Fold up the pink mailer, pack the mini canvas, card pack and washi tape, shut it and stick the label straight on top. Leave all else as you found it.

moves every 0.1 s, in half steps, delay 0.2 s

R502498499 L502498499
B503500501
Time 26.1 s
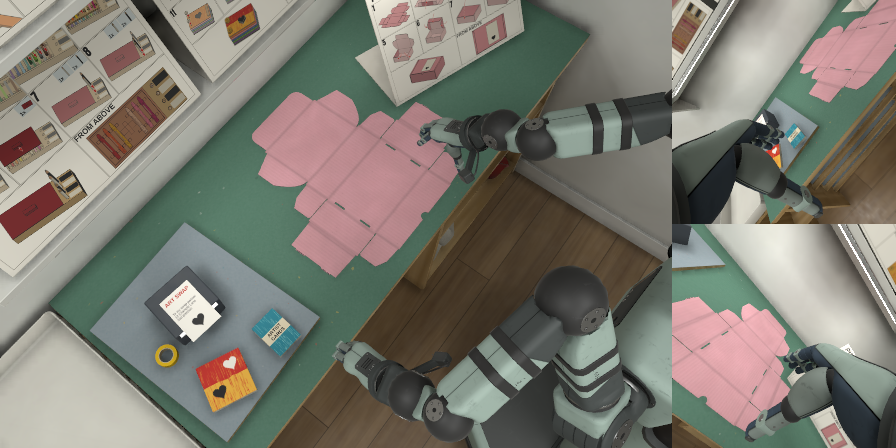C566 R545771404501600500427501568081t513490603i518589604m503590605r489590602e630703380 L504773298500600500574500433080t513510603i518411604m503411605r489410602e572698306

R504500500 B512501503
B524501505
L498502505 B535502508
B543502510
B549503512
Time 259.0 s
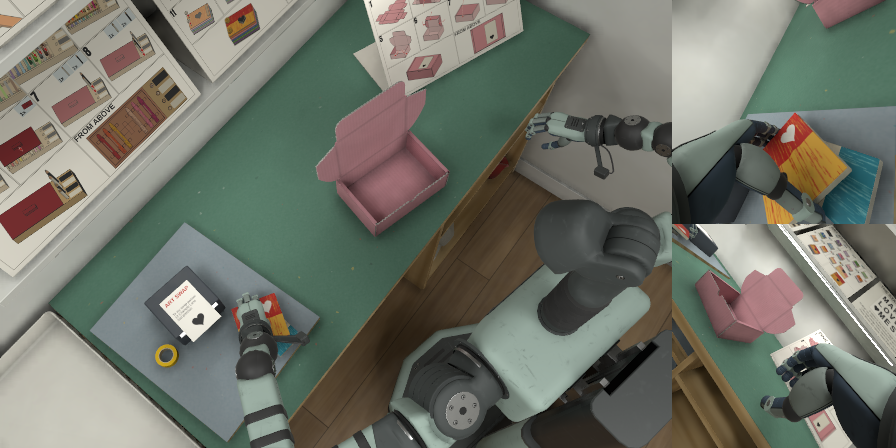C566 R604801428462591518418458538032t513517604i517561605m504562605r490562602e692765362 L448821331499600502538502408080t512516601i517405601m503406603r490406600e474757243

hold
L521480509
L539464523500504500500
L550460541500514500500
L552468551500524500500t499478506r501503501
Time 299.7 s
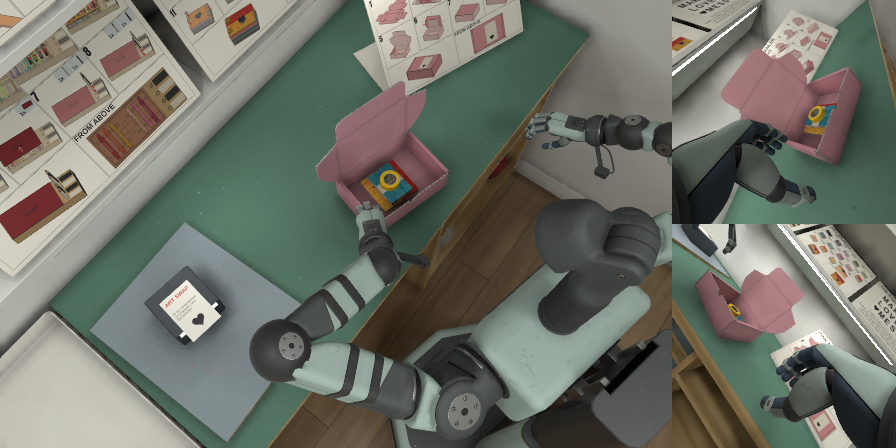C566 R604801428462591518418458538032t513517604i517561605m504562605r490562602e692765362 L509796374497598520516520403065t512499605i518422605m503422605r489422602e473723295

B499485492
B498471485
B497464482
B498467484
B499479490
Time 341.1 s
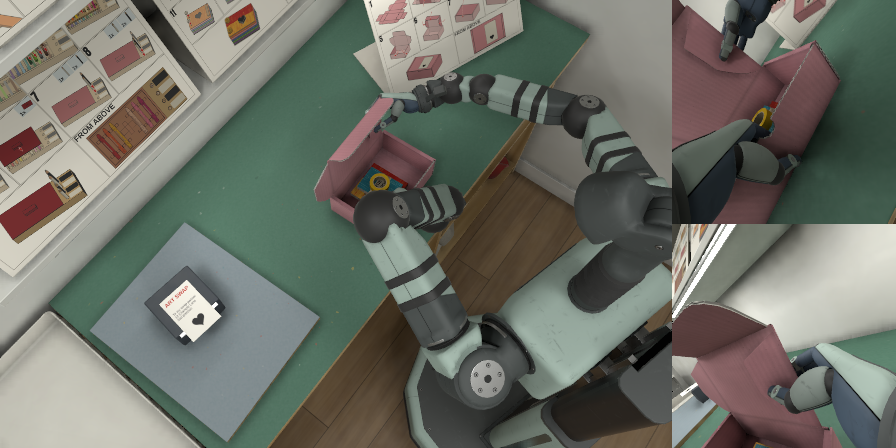C566 R512798438443521421418496558002t513531603i518546605m503546604r490544602e622777428 L526828399499600503561503420000t519464603i517456605m504459604r490462600e511729351

R506502500i499501500
R507502502t500500499i499501500m500501500r500501499
R508502503500502500500t500500499i499501499
R508502505 Lt500472484i499519491m500509496
R510500509t500498499i499504499m500503499r500503500 L505530492t500490496i500507498m500503499r500501500
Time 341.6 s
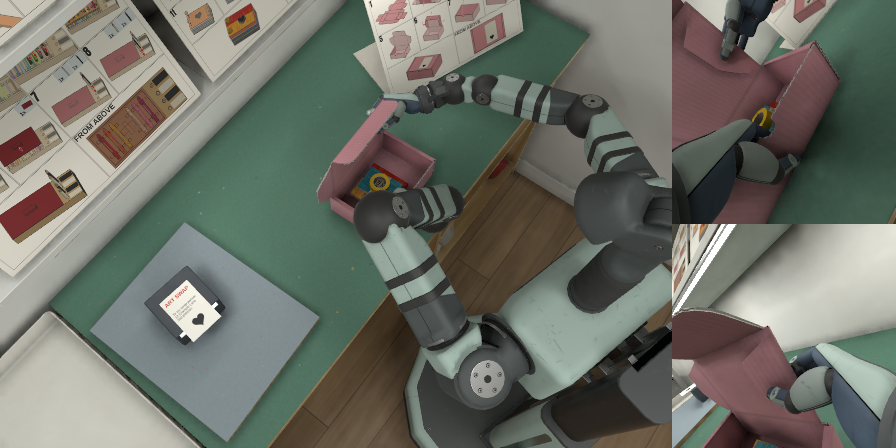C566 R513798437442521421419497558007t512528604i515549605m502548605r490547603e624777428 L526828399499600503561503420000t519464603i517456605m504459604r490462600e511729351

R513500510t500493500i500509500m500510499r500511500 L505526492t500501500i500499500m501500500r500499500
R516500513t501488501i501514501m500515500r500517499 L505524492m501499500
R515500511t501485500i502513501m501516500r501512499 L505518492t499500499i500498500r500498500
R516498509t501484500i502510501m501511501r500511499 L506514489i500497501m500498500r500498500
R518498512t500493500i502500500m501499501r499500500 L506510489t499501499i500495501m500496500r500496500
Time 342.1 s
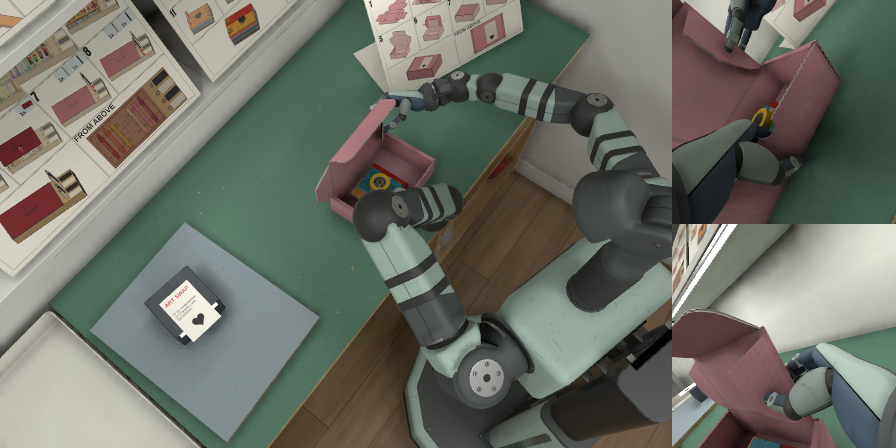C566 R517798440441521422419497559030t513518604i515560605m502561604r489561602e627777429 L526828399500600502561502421000t519467603i517456604m504459604r490461600e511729351

R531496531500498500500t500499500i501500500m500499501r500501500 L505506490t497506500i500490501m500489500r500491501
R549494549500496500500t500504500i501500500 L503498492t496511501i500485501m499485500r500489501
R573488551t500504500r500502500 L502472495t496511502i500483501m499484501r499487502
R590484538502500499500r500501500 L500444496501498502500t497507501i500487500m499491501r499489501
R601480506506502498500 L503416490509500507500t497504501i501499500
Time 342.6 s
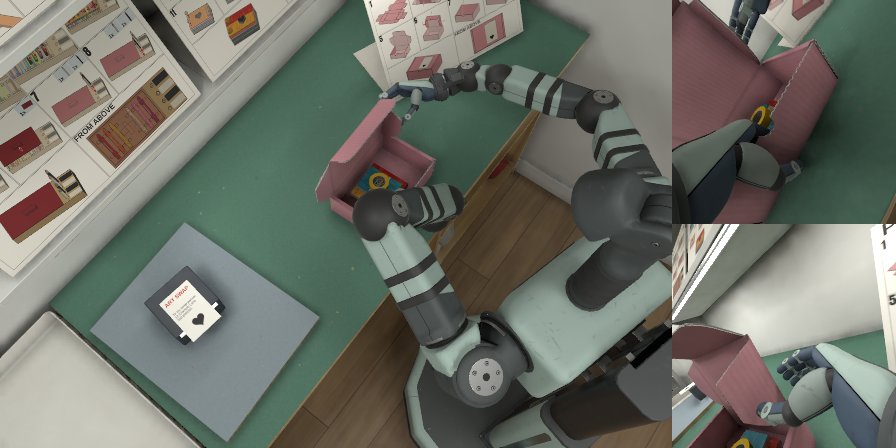C566 R525798449443521421418497558042t513510604i518565605m503565605r490565602e632774429 L527827398500600500561500421017t516474603i517444605m504446604r490451601e512727350

R596480477510504494500t500502500i500498500m500498500r500498500 L500404483518502512500t498503500i501502500r500494500
R572486459518508486500t500505500i500495500m500495500r500495500e595478485 L483410468524504508500t499503500
R544492453525510482500e571474485 L464428458525506497500
R522496453530510478500t500501500i500499500m500499500 L444452451524508484500
R512498454531512479500t500510499i500495499m500497499 L437472449522508474500e367534357
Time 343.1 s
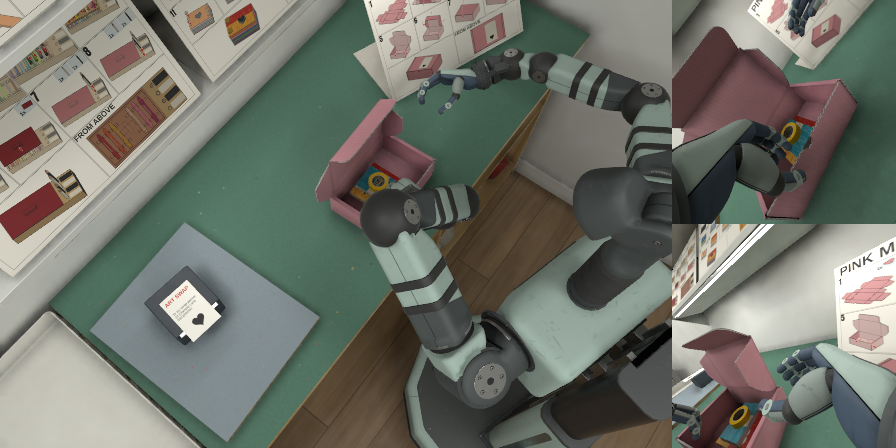C566 R548794447441532426421496561035t513515604i518562605m503562605r490563602e656768427 L525806394495599514559514421029t513481604i518439605m503440605r490439602e509711336

R509500456529512480500t499500500i500499500m500499500 L438482451519506471500e372562335
R511500457529510480500t500501500i500499500 L441484452519504471500e402572326
R513496456529510480500t500498501i500502501 L443482453518504469500e429588317
R513498456531512479500i500501500 L443480452520506469500e457606317
R510500455530512478500 L438482451520506469500e481620325
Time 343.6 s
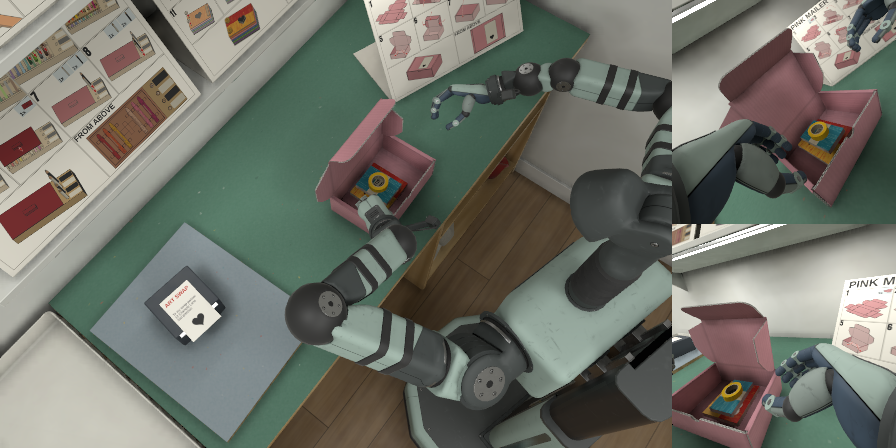C566 R551795437443560444427493568029t513518604i518560605m503560605r490561602e665761424 L510799383518593531558515420030t513482604i518439605m503440605r490439602e482725294

R510500455530512478500 L441484452519506471500
R510500455529512480500 L460490468514504482500
R511500457529512480500
R511502457528512478500
R513502456530512478500 L503500501
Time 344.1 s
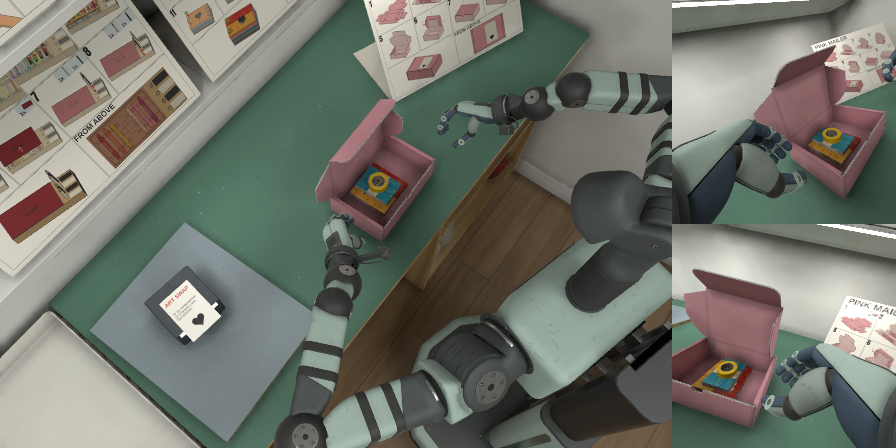C566 R554795426452582470433487573030t513518605i518560605m503560605r490561602e663756425 L498795372540581543558515420030t513482604i518439605m503440605r490439602e481748264

R510502453530512478500
R508500454529510480500
R506498472521506488500
R505498490
R504500499501502497500
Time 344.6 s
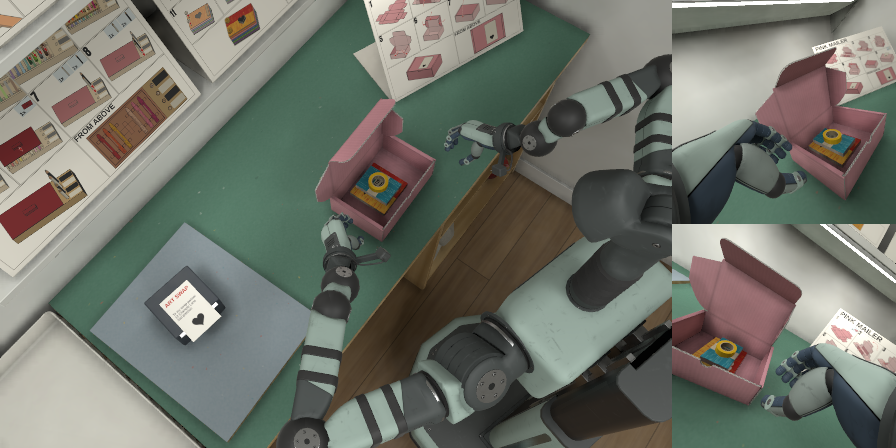C566 R557796416466594497437479575030t513518605i518560605m503560605r490561602e645744429 L498795373540581543558514420030t513482604i518439605m503440605r490439602e481748264

hold
hold
hold
hold
R503498497 L504498499
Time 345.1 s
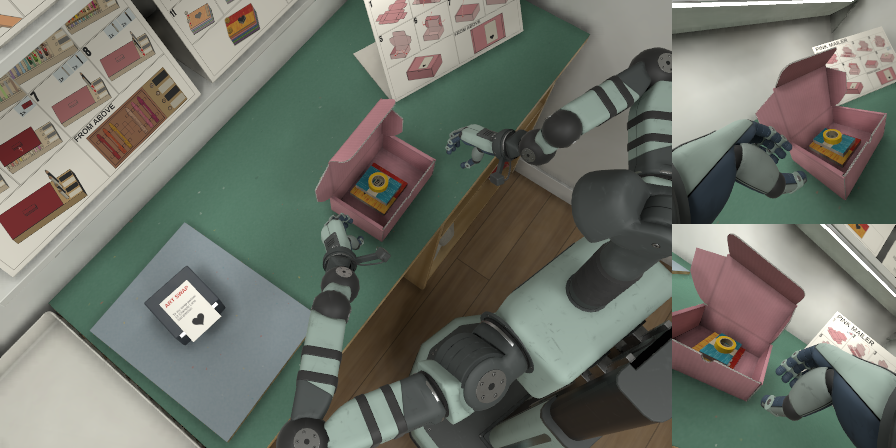C566 R558796416467595499438479575030t513518605i518560605m503560605r490561602e643743429 L498795373540581543558514420030t513482604i518439605m503440605r490439602e481748264

R505498496 L504498500
hold
hold
hold
B500498502
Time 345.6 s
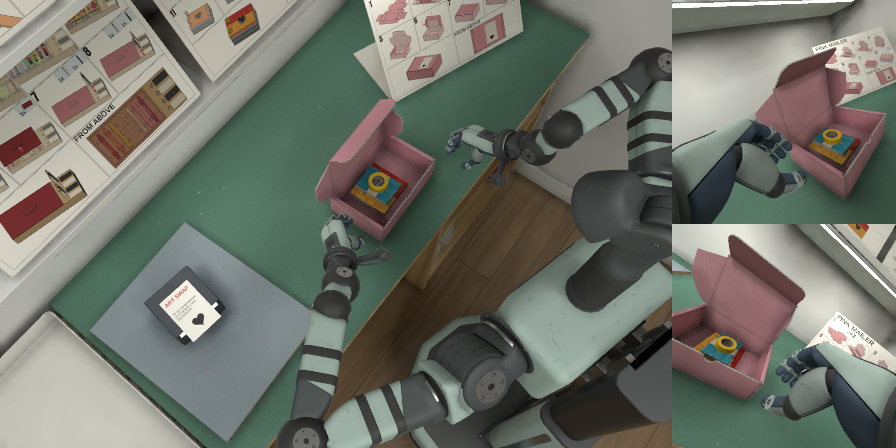C566 R558796416468595499437479575030t513518605i518560605m503560605r490561602e643742429 L499795373540581543558514420030t513482604i518439605m503440605r490439602e481748264

B501490513
B504477530
B507463547
R508500505 L508498505 B509453558
B510448564
B510450563
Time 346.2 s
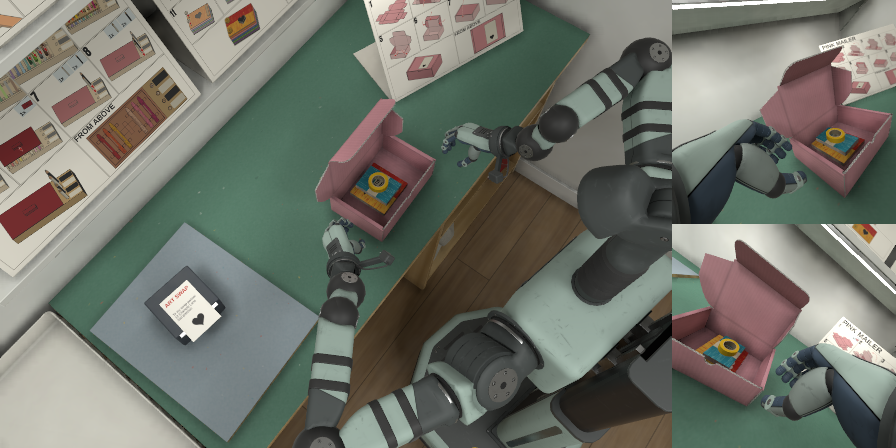C566 R555796418468595496430479569030t513518605i518560605m503560605r490561602e639743443 L500795370536581547565514426030t513482604i518439605m503440605r490439602e497747261

B508456556
B506468542
B503481524
hold
hold
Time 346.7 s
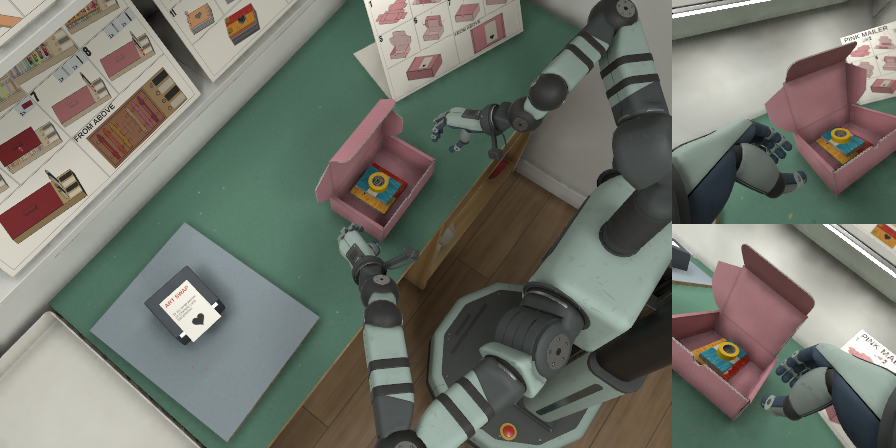C566 R550796426469594489418479554030t513518605i518560605m503560605r490561602e627742463 L506795368526581553578514440030t513482604i518439605m503440605r490439602e521748258

hold
hold
hold
hold
hold
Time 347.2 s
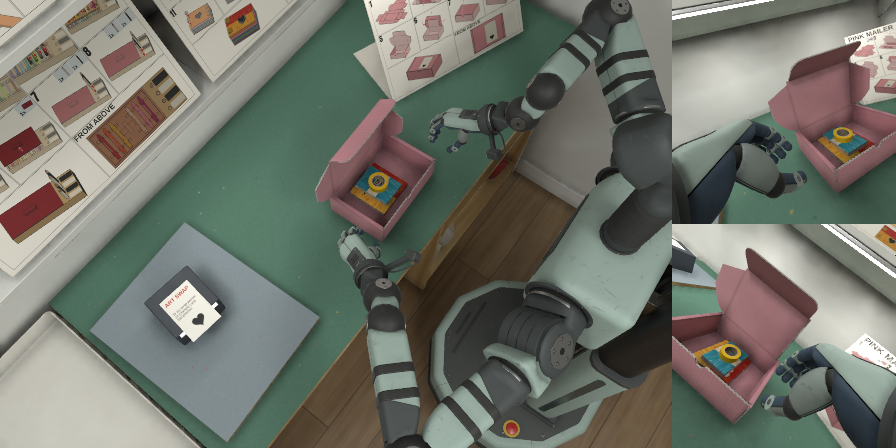C566 R550796425469595490418479554030t513518605i518560605m503560605r490561602e628742463 L506795367526581553579514440030t513482604i518439605m503440605r490439602e520748258

hold
R486510469509504495500e422458470 L490498502504502494500t500503500i500498500m500497500r500497500
R469522443518508491500e349416426 L480500504508504488500
R457528429524510489500e322398380 L468502502511504483500
R458532431523512487500e346414352 L468502500511502483500
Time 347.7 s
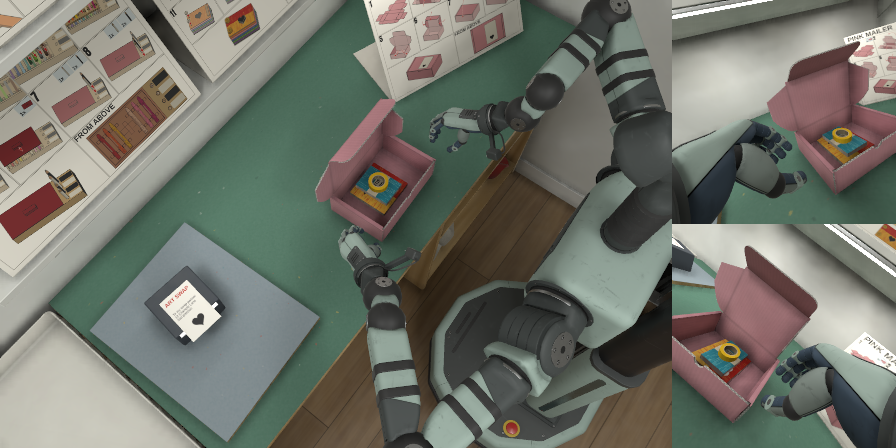C566 R548797422471596493419479554030t513518605i518560605m503560605r490561602e612734456 L505795368528579554578513439032t513483604i518438605m503438605r490437602e520748258

R462534435521512488500t500502500m500499500e374438341 L474498504511504485500
R470548456510508481500t500504500i500496500m500496500r500496500e420474389 L475498508513504484500
R476566482494504474500t500508498m500498499r500494500e463504454 L469498510514504482500
R483578500485502473500t500501500i500501500m500499500r500499500e483520496 L466500513514504480500
R488576507482500477500t500502500i500499500m500497500r500499500e490526508 L465502514514506480500
